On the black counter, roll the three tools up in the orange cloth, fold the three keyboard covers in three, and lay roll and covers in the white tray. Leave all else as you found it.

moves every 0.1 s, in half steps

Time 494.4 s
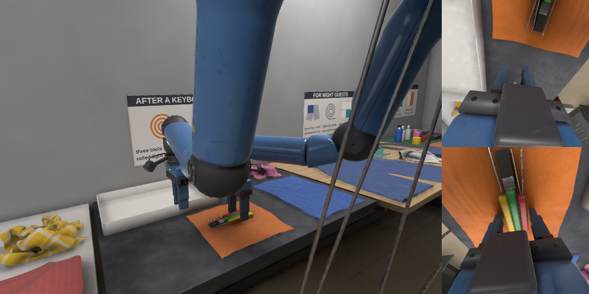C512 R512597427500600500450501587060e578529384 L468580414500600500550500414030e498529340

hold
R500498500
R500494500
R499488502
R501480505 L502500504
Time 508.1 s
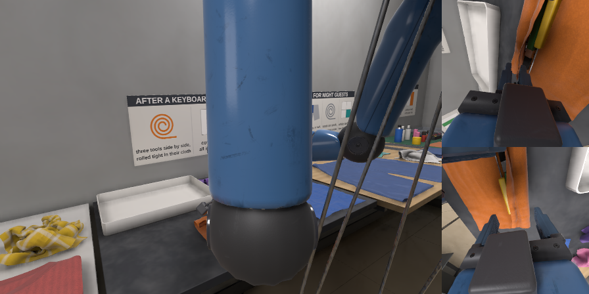C512 R517583431500600500450500587078e581529384 L492587414464569562535572440018e507532300

L504486489481500489540
L503492495478500487540
L502498501474500485540
L501498503472500484500
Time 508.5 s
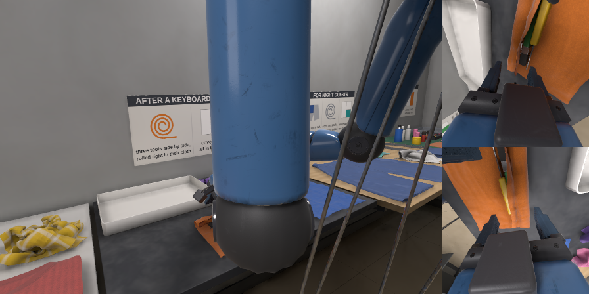C512 R517583431500600500450500587078e581529384 L492585414472583548542556428065e508532304

L499498502472500484500
L500500500472500484500
L500500500472500484500
L500498500473500487500
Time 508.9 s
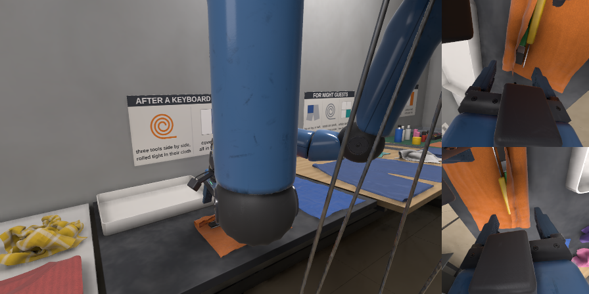C512 R517583431500600500450500587078e581529384 L492585414482593532547537420078e508533315

L500498500473500487500
L500496500472500484500
L500496500472500484500
L500496500476500486500
